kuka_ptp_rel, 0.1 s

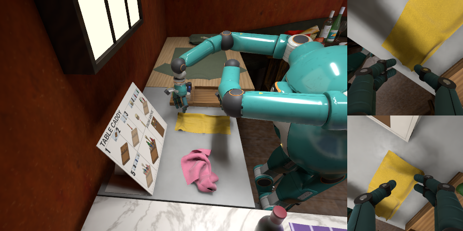R joints 97 45 -85 71 99 -79 102, 567 -147 93, -4 3 -100, 55 -84 -4, 36, tips 0 -27 146, 12 26 147, -12 26 147. L joints 98 10 -74 90 -96 91 45, 332 -140 93, -2 2 -100, 58 -82 -3, 36, tips 0 27 146, 12 -26 147, -12 -26 147. Torso joints 463. Base. Camera 485 718 711, 11 -78 -61, -99 -11 -4

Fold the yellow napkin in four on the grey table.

R: PTP_REL {A1 0.19, A2 -0.96, A3 -0.24, A4 -0.38, A5 -0.68, A6 -0.19, A7 -2.97}
R: GRIP(36.1)
L: PTP_REL {A1 -0.57, A2 1.07, A3 0.16, A4 1.25, A5 -0.21, A6 -0.12, A7 4.11}
L: GRIP(36.2)
